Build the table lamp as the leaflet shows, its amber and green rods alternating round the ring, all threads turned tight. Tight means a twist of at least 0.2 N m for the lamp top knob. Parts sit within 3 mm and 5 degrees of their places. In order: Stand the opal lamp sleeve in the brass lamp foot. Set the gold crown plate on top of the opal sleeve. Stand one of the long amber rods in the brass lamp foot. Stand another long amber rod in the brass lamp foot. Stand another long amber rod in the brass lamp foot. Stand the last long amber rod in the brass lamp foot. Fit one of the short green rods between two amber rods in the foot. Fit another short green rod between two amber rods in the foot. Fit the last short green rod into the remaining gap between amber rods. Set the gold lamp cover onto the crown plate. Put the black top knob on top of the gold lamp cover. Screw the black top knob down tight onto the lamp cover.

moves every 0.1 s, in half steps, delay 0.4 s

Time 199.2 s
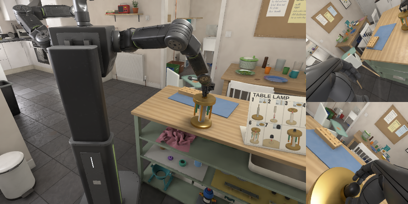C527 R579610492507599512549486586034t512515604i520562606m505562605r491534553l482533547e522524428 L387536586502600499410501457037t512486605i519436605m505436605r492466555l482467550e308498531

Rl500500501
hold
hold
R497498501t500506500i500495500m500496501l500500501
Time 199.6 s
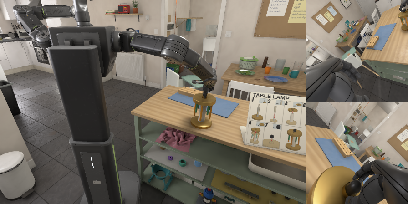C527 R578610491506599515532484593033t512516605i520562606m505562605r492534555l482532549e520531426 L387536587502600499410501457037t512486605i519436605m505436605r492466555l482467550e308498531

R496498503
Rt500506500i500494500m500495501
Rt500501500i500494500m500494500
Rt501501499i500494500m500494499
Ri500498499m500493499
Rt501508498i500498499m500498499
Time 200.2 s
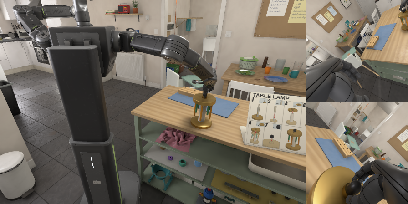C527 R578610491506599515532484593027t512519605i520559606m505559606r492534555l482532550e520531426 L387536587502600499410501457037t512486605i519436605m505436605r492466555l482467550e308498531

R496500498500504500500t502516497i499495498m500496498r500500498l500501499
R496498498500524500500t503524493i499491497m499493496l501500498
R496500500501546498500t502520494m499492496r500500497
R495500502503562499500i498490497m499490496l501500498
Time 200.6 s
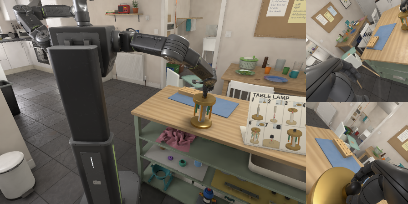C527 R578610492506599516532484593023t512518605i520554605m506553606r492534555l482532550e520531426 L387536587502600499410501457037t512486605i519436605m505436605r492466555l482467550e308498531

R496498503503570499500t504519494i498490497m500490496r500500498l501500498
R498498504502572501500t506519494i498489497m500489495r500500498
R499500502500572500500t507521494r500500498l500500498e538430563
R497500501500574500500t508522492i498489496m499488494r500500498l500500498
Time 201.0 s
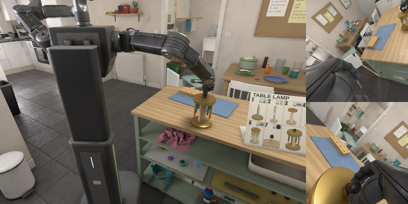C527 R578610491508599514547484587017t510524604i521554605m505554605r492534553l483533548e521525427 L387536586502600499410501457037t512486605i519436605m505436605r492466555l482467550e308498531

R497500501501574498500t509523492r500500498
R499500502501574498500
R497502501500572500500r500501498l500501499
R497502501500572500500
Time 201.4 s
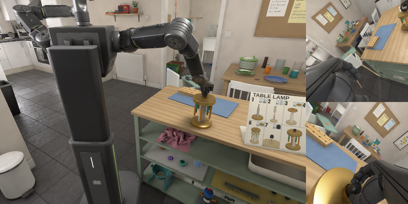C527 R578610492513599510578483560017t508523604i521552605m505554605r492534551l483533546e526513436 L387536586502600499410501457037t512486605i519436605m505436605r492466555l482467550e308498531

R497502501500568500500t512523492l500501499
R497500501500550500500
hold
Rt515522492i497488495m500487494r499501499l500501499
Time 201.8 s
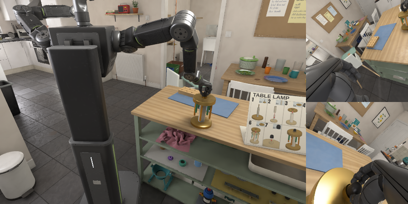C527 R578610492516599505595483527017t507524604i521552605m504554605r492534549l482533545e530510443 L387536587502600499410501457037t512486605i519436605m505436605r492466555l482467550e308498531

R498500499
hold
Rt516522492r500501499
Rt508511497i498493498m500493497
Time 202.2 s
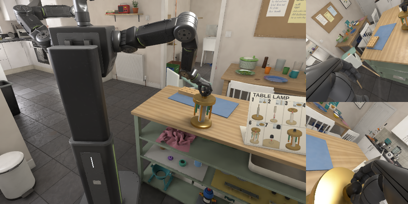C527 R578610492517599499599483497016t506525603i521553605m504554605r492535548l482534544e533512448 L387536587502600499410501457037t512486605i519436605m505436605r492466555l482467550e308498531

Rt499500500i500499500m500499500r500499500
Rt499499500i500501500m500501500r500499501
Rt500498500i500501500m500501500
Rt501498500i500502500m500502500
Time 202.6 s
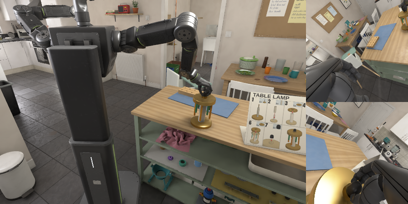C527 R578610492517599499599483496017t507525603i521553605m504554605r491536547l482535543e533512448 L387536587502600499410501457037t512486605i519436605m505436605r492466555l482467550e308498531

Rt501497500i500502500m500502500
Rt504493501i500507500m500506500r500500502l500499503
Rt506493501i499506500r500498503
Rt505496501r500499505l501498503
Rm501501500l501499504
